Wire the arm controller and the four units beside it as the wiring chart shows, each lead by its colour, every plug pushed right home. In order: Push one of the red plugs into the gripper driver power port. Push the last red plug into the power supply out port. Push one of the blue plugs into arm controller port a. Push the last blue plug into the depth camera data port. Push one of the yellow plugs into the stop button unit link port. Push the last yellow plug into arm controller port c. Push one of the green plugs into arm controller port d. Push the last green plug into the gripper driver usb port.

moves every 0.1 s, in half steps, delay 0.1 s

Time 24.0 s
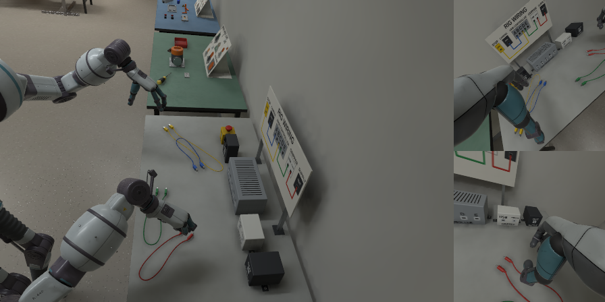C541 R488743409515596521591494459019t524529633i526583635m508554593e389725317 L435697538500600500400500509119t521514652i530370654m506370654e325712572

R483560514510512495500t501499499i501496498m500500498e469536508
R485560510508512494500t500498500i500500499m501500500e469534506
R487560509508512494500t500503500i500501501m500500501e468534510
R489560509510512495500t500503499i500498500m499500500e468534511
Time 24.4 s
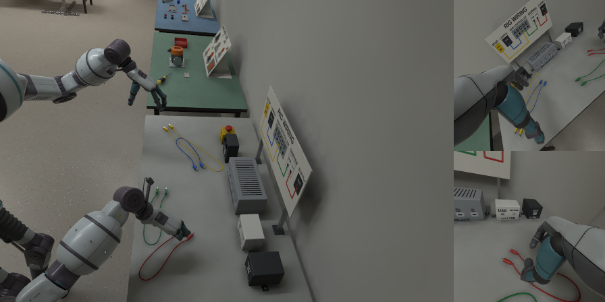C541 R485756412521594526587494451017t524530633i526581634m509554592e383733319 L435698538500600500400500509119t521514652i530370654m506370654e325712572

R492550506507512496500t500508497i501493498m500500496
R493540504505508497500t500502500i500501500m501500500
R497524503505504497500m500500502
R499512502
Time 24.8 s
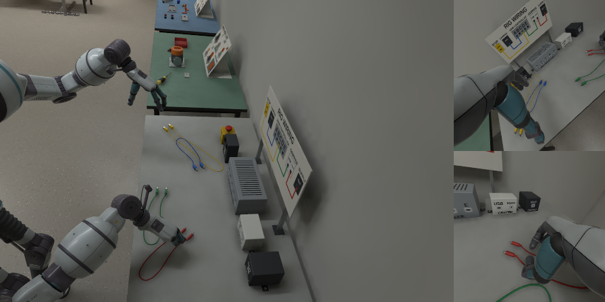C541 R483767413526592530583495444012t524535633i526581635m509554592e378738321 L435697538500600500400500509119t521514652i530370654m506370654e325712572

R500504500500502500500
hold
hold
R516506525500498500500
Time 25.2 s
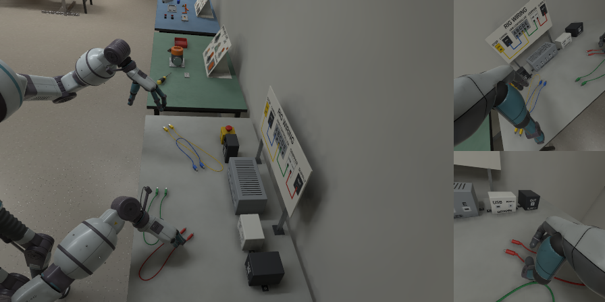C541 R483767413526592530582495443013t524534633i526582635m508554593e377738322 L435697538500600500400500509119t521514652i530370654m506370654e325712572

R532512549e527498545
R533518551e528498548
R524522538e517500536
R511526520
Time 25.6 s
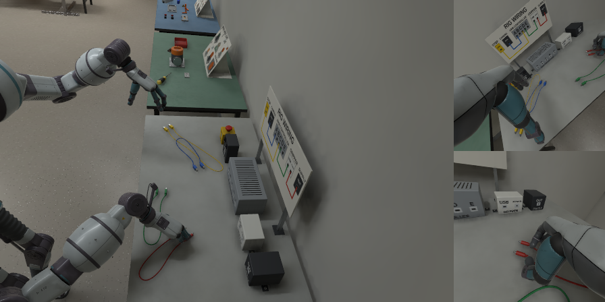C541 R489770422525592530583495444013t524534633i526582635m508554593e382738331 L435698538500600500400500509119t521514652i530370654m506370654e325712572

R505522506 L499498498
R500522500
R500518500
R500520500i499501501
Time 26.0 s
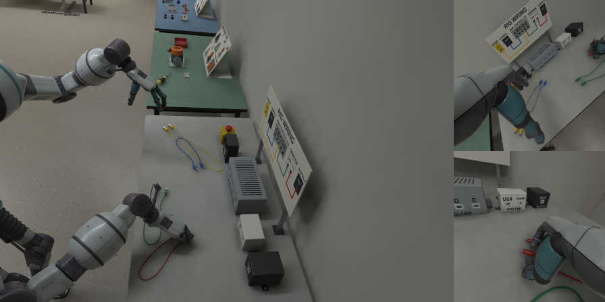C541 R490774423527592529583494444013t524534633i526582634m508554593e382739332 L434697538500600500400500509119t521514652i530370654m506370654e325712572

hold
hold
Ri499501502
R500516500t500502500i500500502
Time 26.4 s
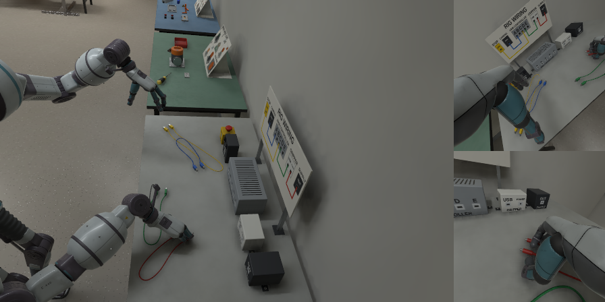C541 R490774423528592529583492444013t524534633i526582635m508554593e381739332 L434697538500600500400500509119t521514652i530370654m506370654e325712572

R498510501t500505500i500497501
R496506505i500496501
R494506507i500495500
R491508508i501495500
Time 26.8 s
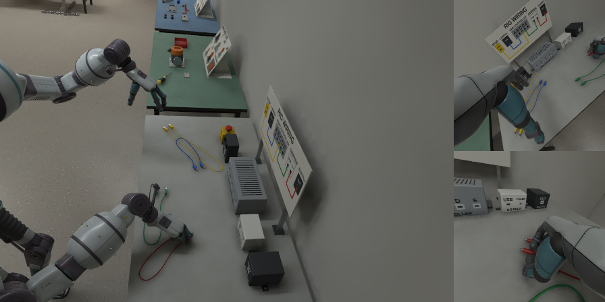C541 R489774424527592529583493444007t524539633i526578635m508554593e381740333 L435698538500600500400500509119t521514652i530370654m506370654e325712572

R491508508t500501500i501495500
R494506507t499502500i500496500
Rt499502500i500495500
Rt500503500i500495500
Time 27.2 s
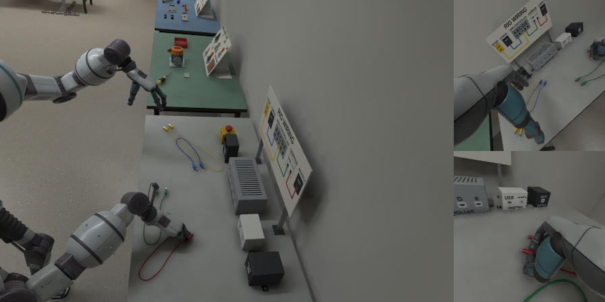C541 R488774425526592530583495444001t524542633i527572635m508554593e381740333 L435697538500600500400500509119t521514652i530370654m506370654e325712572

Ri501495500
Rt500503501i500498500
Rt500502499i500498498m500500499
Rt501507496i502492495m500500496
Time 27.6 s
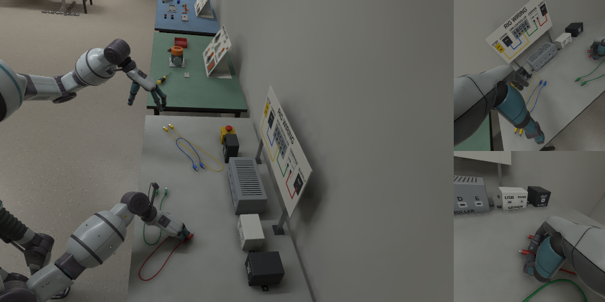C541 R488774425526592530583495444000t524544633i527570635m508554592e381740333 L435697538500600500400500509119t521514652i530370654m506370654e325712572

Rt502513493i503487492
R500498500t502513493i503486492m500500496
R500492500t501511495i501489494m501500496
R504480499t500507497i498493496m501500496e510490495
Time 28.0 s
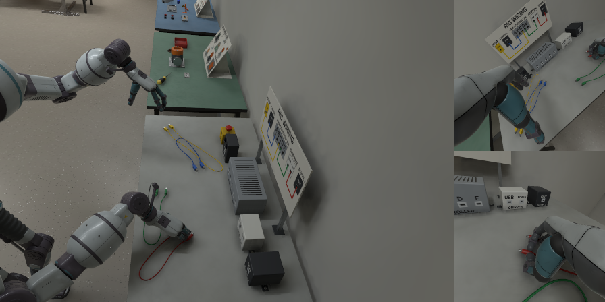C541 R488773425526592530583495444000t524544632i529569635m509554587e381740333 L435697538500600500400500509119t521514652i530370654m506370654e325712572

R509466498t500506498i497494497m500500496e516486494
R516446494507506504500m500500496e520484502
R521430492514514508500m500500496e523486513
R526422489519520512500t501507497i501493496m500500496e527484520
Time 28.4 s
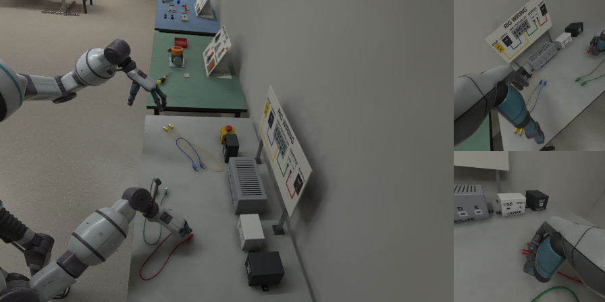C541 R491763424525591533580500440000t524544633i527569635m509554582e385737334 L435697538500600500400500509119t521514652i530370654m506370654e325712572

R531428488523524515500m500501497e528484525
R538430484522524517500
R543436481522524517500t501506498i501493497m500501499
R552444478523524515500
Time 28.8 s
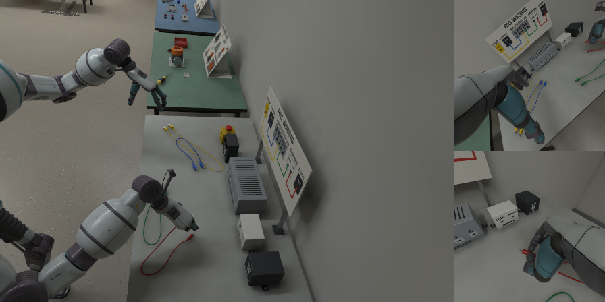C541 R500746421522586546565523427000t524544633i527569636m509556579e391733340 L435697538500600500400500509119t521514652i530370654m506370654e325712572

R561460476523524515500t502508497i502492496
R570482474523524515500t502509495i502491494e532474532
R576504476523526515500t502511494i502489493e530474532
R574524482523526515500t502512494i502488493e525480536
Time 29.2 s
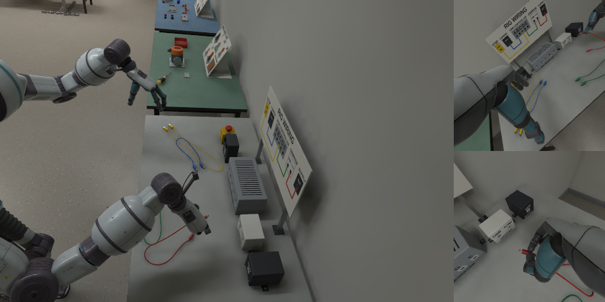C541 R513742417521580556549541423000t525544633i527569636m509556579e398728347 L435697538500600500400500509119t521514652i530370654m506370654e325712572

R570538487523526515500t502514493i503486492e521482542
R567548490523526513500i503486491e521482542
R564550495523526513500
R559558496523526513500
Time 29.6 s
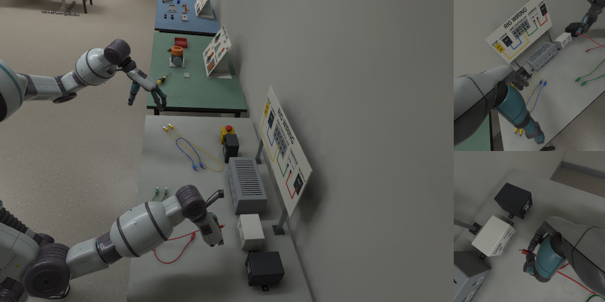C541 R528751415524571566529560425000t525544633i528569636m509556579e403723356 L435697538500600500400500509119t521514652i530370654m506370654e325712572

R556558500521524512500
R547552503518522511500e526466526
R534540504514518508500e524466509
R521524498507512504500e513478504
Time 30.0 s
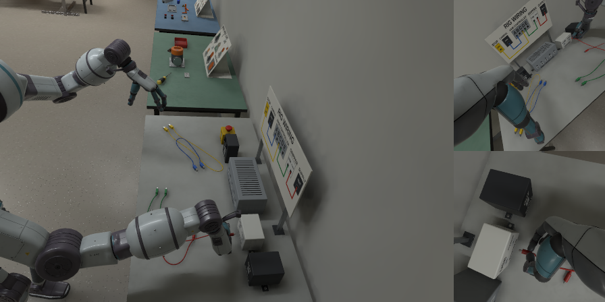C541 R538762416528564572511572432000t525544633i528569636m509556579e409716363 L435698538500600500400500509119t521514652i530370654m506370654e325712572

R511510499e505490504
R502506499500502500500e501498502
Rt501511495i501489493m500500499
R502500501t501507497i500493496
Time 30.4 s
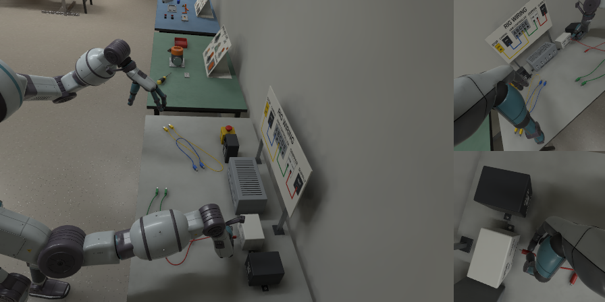C541 R540763416529563572509573433000t525544633i528569636m509556579e410714363 L435697538500600500400500509119t521514652i530370654m506370654e325712572

Rt501506497
hold
hold
R504510499500510500500e503496497
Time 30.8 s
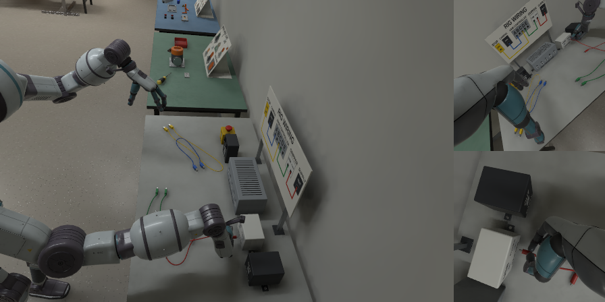C541 R540763416529563572509573432000t524544633i527569636m509556578e410714364 L435697538500600500400500509119t521514652i530370654m506370654e325712572

R510520501500516500500e507488496
R514516502502512501500e511482499
R515506500t501507497m500500501e515478500
R513500499t502509496i502491495e513480499
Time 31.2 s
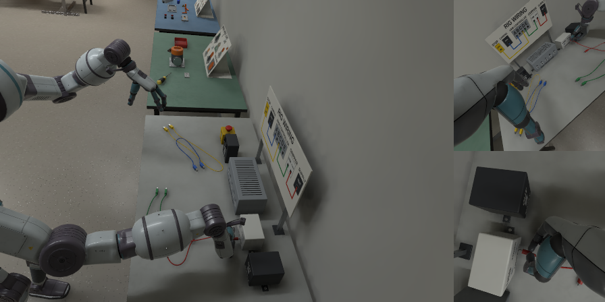C541 R543766416535562570504574433000t524544633i527569636m509556578e412711363 L435697538500600500400500509119t521514652i530370654m506370654e325712572

R510498501t501506497i501494496e513482499
R508500502e510482501
R508500500e510482501
R508500500t501507497i502492496e509484498
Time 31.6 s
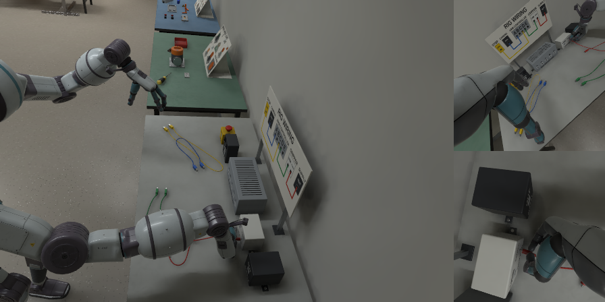C541 R544766416535562570504574433000t524544632i527569635m509556579e414707363 L435697538500600500400500509119t521514652i530370654m506370654e325712572

Rt502509496i502490495e507488496
Rt502510496i502489494
Rt502512495i502487493
R504500501t503514494i503486492
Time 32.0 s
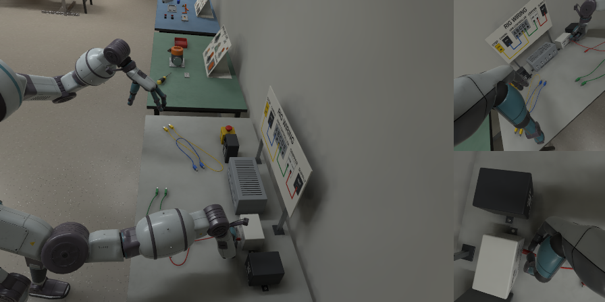C541 R545766416535562570504574432000t524544632i527569636m509556579e415706362 L435697538500600500400500509119t521514652i530370654m506370654e325712572

Rt503514493i503485491
hold
R508494500
R511492497
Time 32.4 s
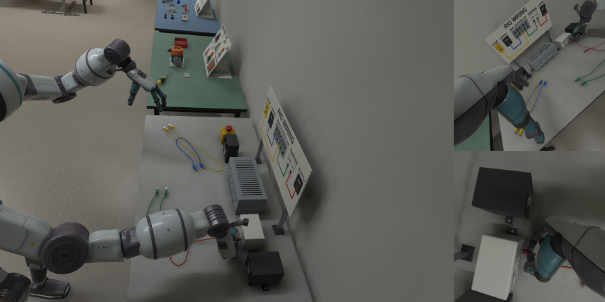C541 R545766416535562570503574432000t524545632i530569636m509556579e415706362 L435697538500600500400500509119t521514652i530370654m506370654e325712572

R513492499
R514492502
R514494502
R515494504e512478508
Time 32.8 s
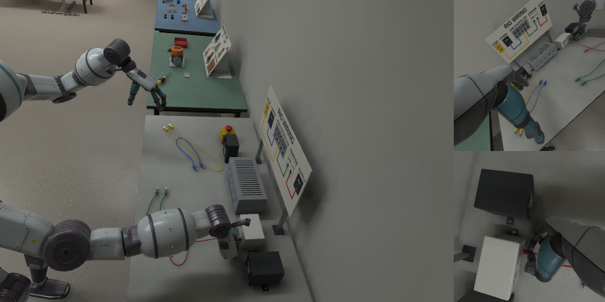C541 R546766415535562570503574433000t522545632i530570636m509556579e416704364 L435697538500600500400500509119t521514652i530370654m506370654e325712572

R513496506e513476506
R513496504e510478507
Rt506513494i501484490e510482509
hold
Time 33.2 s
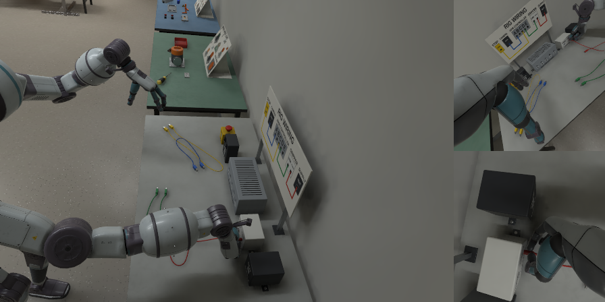C541 R547766415535562570503574432000t521545632i528570636m509556579e418701364 L434697538500600500400500509119t521514652i530370654m506370654e325712572

hold
hold
R503498503
R499498502
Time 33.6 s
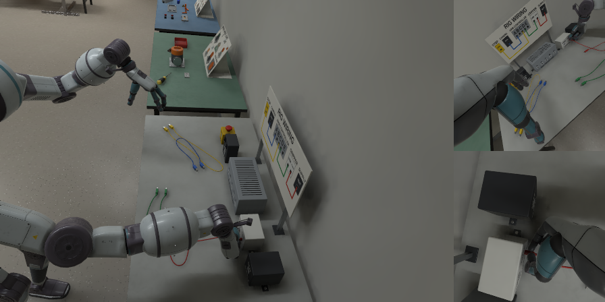C541 R548765415535562570504574432000t523545632i527570636m509556579e418701363 L435697538500600500400500509119t521514652i530370654m506370654e325712572

R496498501
R496498501
R501498502t505512494i503486491
R505498504t505513494
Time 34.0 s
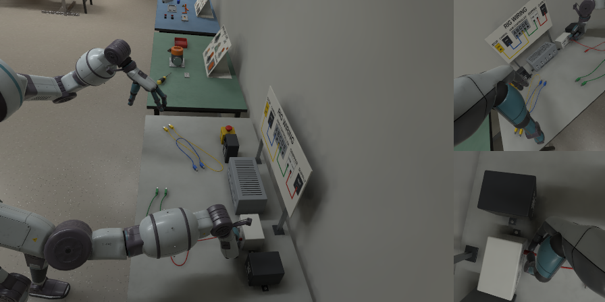C541 R547765415535562570504574432000t524545632i527569636m509556579e417702363 L435697538500600500400500509119t521514652i530370654m506370654e325712572

R508498502t505514493i503485490
hold
hold
Ri500484489
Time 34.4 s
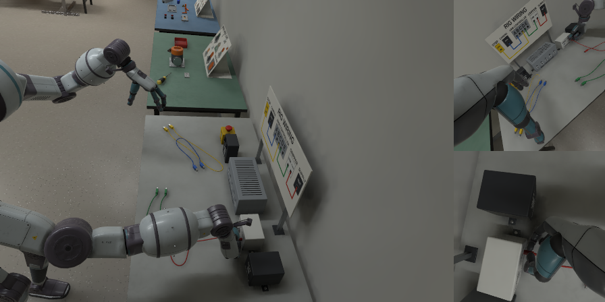C541 R547766415535562570503574432000t524545633i531570636m509556579e417701363 L435697538500600500400500509119t521514652i530370654m506370654e325712572

Rt504510495i499486491
Rt502504499i500495498
Rt500499500i501500500
Ri499501500
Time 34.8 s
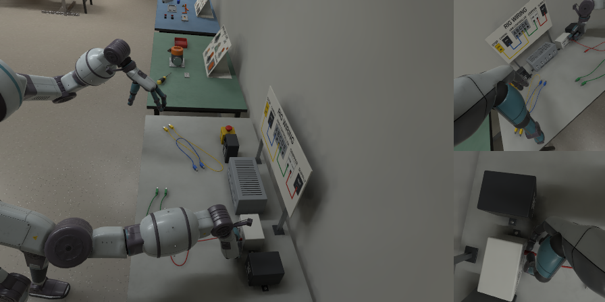C541 R548765415535562570503574432000t524544633i531570636m509556579e418701364 L435697538500600500400500509119t521514652i530370654m506370654e325712572

Rt500499500i500501500
Rt500498500i500501500
Rt500496500i501504500
Rt500493500i500510499m500499504
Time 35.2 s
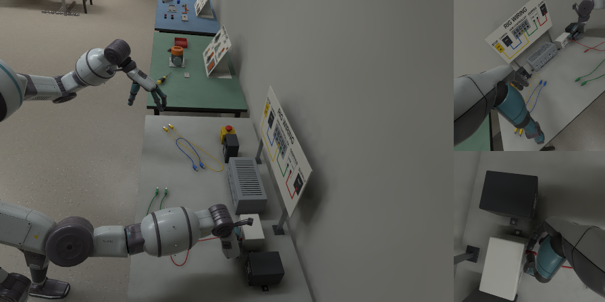C541 R548765416535562570504574433003t524541633i532573636m509556579e418700364 L435698538500600500400500509119t521514652i530370654m506370654e325712572

R500500500i497510499m500500507
Rt501498501i497505500m500500507
Ri497500500m500500507
Ri497498500m500499506
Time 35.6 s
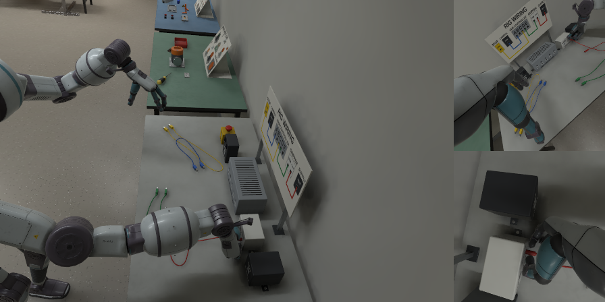C541 R548765416535562570504574432010t524537633i528581636m509555587e418700364 L435698538500600500400500509119t521514652i530370654m506370654e325712572

Rm500499505
hold
Rm500500502
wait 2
R496494493t500496500i500503500
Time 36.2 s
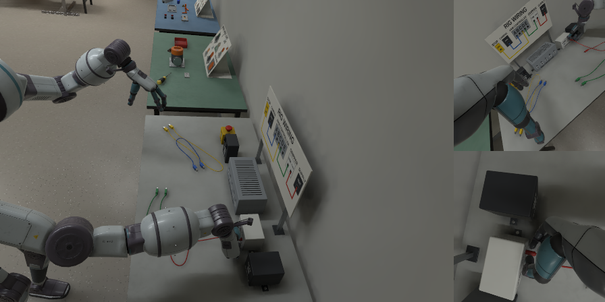C541 R548765416535562570504574432008t525538634i526579636m509554593e418700364 L435698538500600500400500509119t521514652i530370654m506370654e325712572

R492486485
R487472473
R483460466498498499500
R482462468495490496500
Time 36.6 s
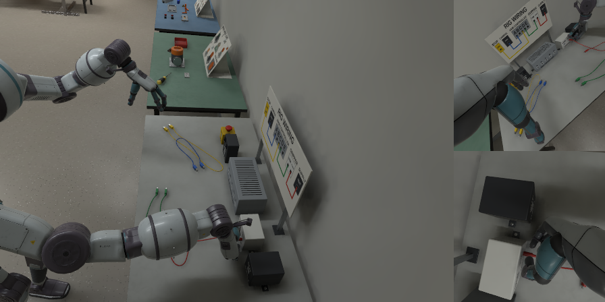C541 R546760411535563569504573432013t524534633i526582636m509554593e416704355 L435698538500600500400500509119t521514652i530370654m506370654e325712572

R481466478492480491500
R480462484491472489500
R476456483487468488500
R471454483487468486500
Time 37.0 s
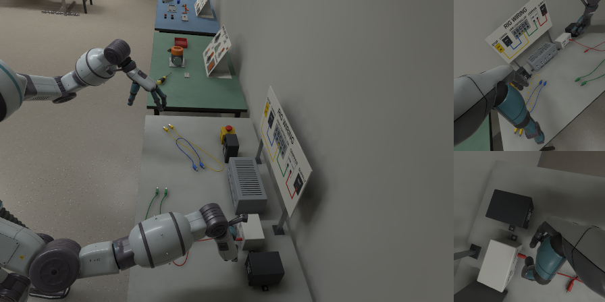C541 R541751406527566570522566428014t524534633i526582636m509554593e413706345 L435698538500600500400500509119t521514652i530370654m506370654e325712572

R467458484487468486500e485504437
R465460486487466486500e485500437
R463460490487466486500
R458466494487466486500
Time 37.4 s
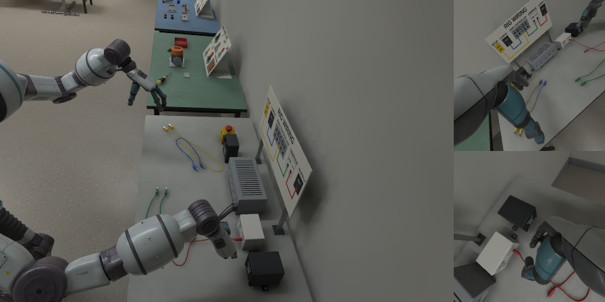C541 R534743404519570568544556430014t524534633i526582636m509554593e409707331 L435697538500600500400500509119t521514652i530370654m506370654e325712572

R452476499487466486500
R449486502487468486500
R447494503487468486500
R448508508487466486500e473508455
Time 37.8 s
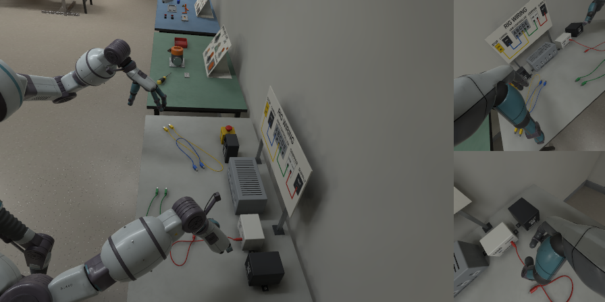C541 R521739403510577563568541439014t524534633i526582636m509554593e404709321 L435698538500600500400500509119t521514652i530370654m506370654e325712572

R453520511487466486500e476508460
R459530511487468486500e476510468
R462540510487468488500
R468542510487468486500
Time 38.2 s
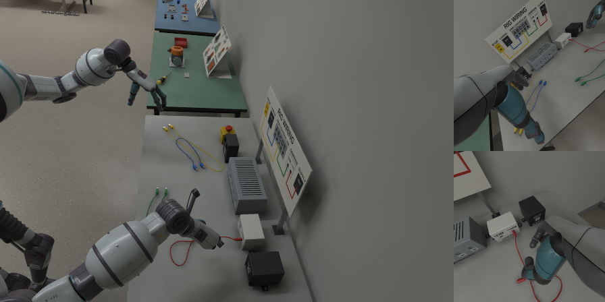C541 R512745406504582556585527455014t524534633i526582636m509554593e398711314 L435697538500600500400500509119t521514652i530370654m506370654e325712572

R473546509487468486500
R475548507487468486500
R477550506487468486500
R480552505487468486500
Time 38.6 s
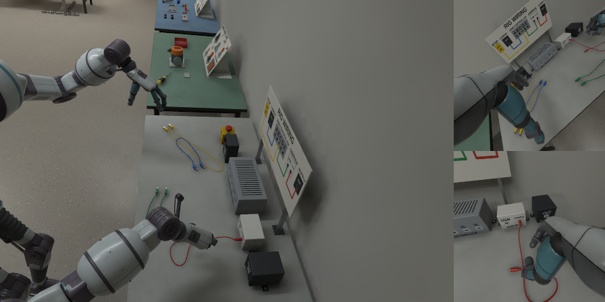C541 R506755407500587549595515472014t524534633i526582636m509554593e394714310 L435697538500600500400500509119t521514652i530370654m506370654e325712572

R484550504487468486500e488502484
R487544502489472487500e491500487
R491534502493480490500e493502490
R494522500495488494500
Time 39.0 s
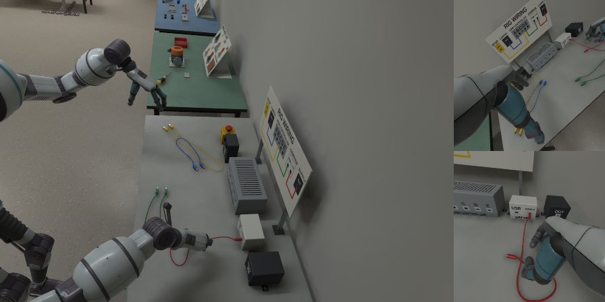C541 R503765407499591540600504493014t524534633i526582636m509554593e392714308 L435697538500600500400500509119t521514652i530370654m506370654e325712572

hold
R500502500500498500500
hold
hold
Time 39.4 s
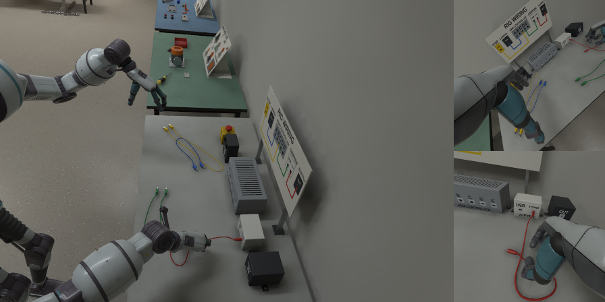C541 R503767407499592539600502497014t524534633i526582636m509554593e392714307 L435697538500600500400500509119t521514652i530370654m506370654e325712572

hold
R501504527500498500500
R502508552500496500500
R502516557500496500500
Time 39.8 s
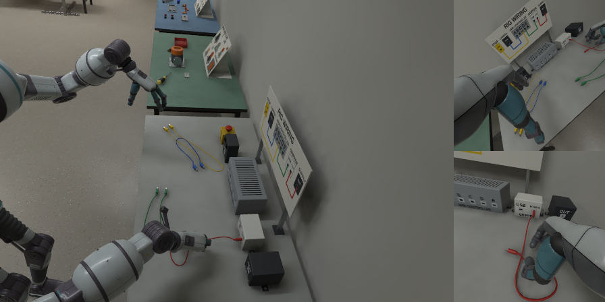C541 R503768411499592539600502498014t524534633i526582636m509554593e394716311 L435697538500600500400500509119t521514652i530370654m506370654e325712572

R502520544
R499526525
R500526508
R500522500
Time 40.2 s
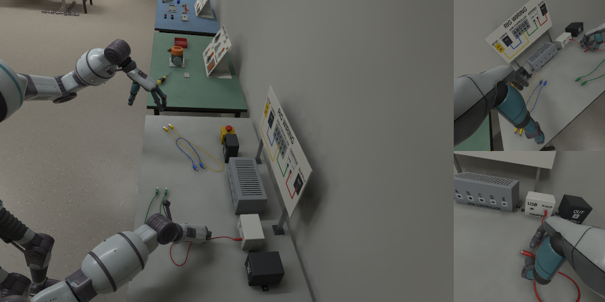C541 R503772419498592539600503499014t524534633i526582636m509554593e395719317 L435698538500600500400500509119t521514652i530370654m506370654e325712572

R500514500
R499506502
R499504502
hold
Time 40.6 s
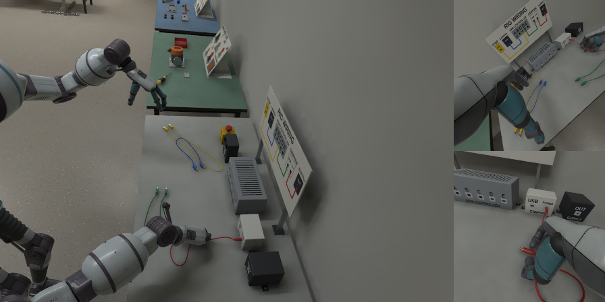C541 R503775419498592539600502499013t525534633i526582635m509554593e394719317 L435697538500600500400500509119t521514652i530370654m506370654e325712572

Rt499500500i499501500
Rt500502500i500499500
R501502502t499505500i500495500
R503502503t500505500
